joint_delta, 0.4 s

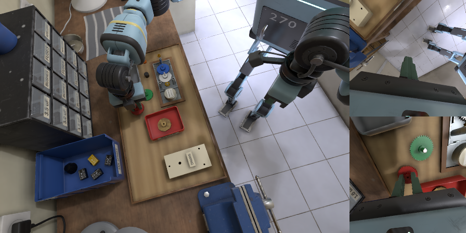R joints 113 35 -91 60 -90 87 -28, 641 -315 931, 1 0 -100, -80 60 -1, 18. L joints 129 23 -84 105 106 -98 -3, 426 55 1085, 0 0 -100, -100 -4 0, 0. Torso joints 426. Base. Camera 723 12 1532, -22 -28 -93, -62 78 -9

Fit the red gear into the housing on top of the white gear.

R546590508674518546585494 L499500499500500501500501
